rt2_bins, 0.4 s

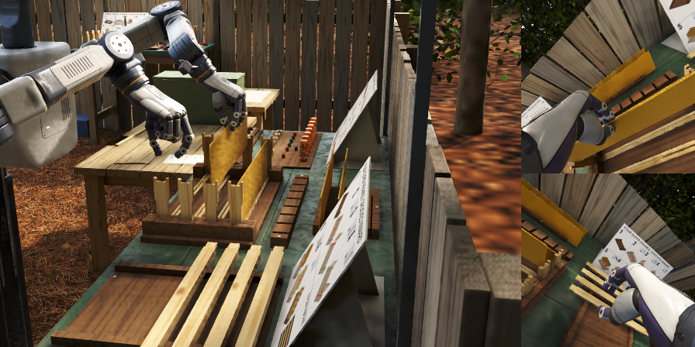R 478 -200 253, 0 0 -100, 100 0 0, 29, tips 15 24 125, 24 69 126, 6 68 125, -10 40 66, -21 39 59. L 520 182 217, 5 3 -100, -100 -6 -5, 0, tips 15 -40 124, 23 -51 125, 7 -52 124, -9 -40 61, -20 -38 55. Base. Camera 887 -1402 603, -17 94 -30, 98 18 0

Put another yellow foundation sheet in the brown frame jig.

0 128 128 128 128 128 128 177 128 128 128 128 128 128 128 128 128 128 128 128 128 128 128 128 128 86 128 128 128 255 128 128 128 128 128 128 128 128 128 128 128 128 128 128 128 128 128 128
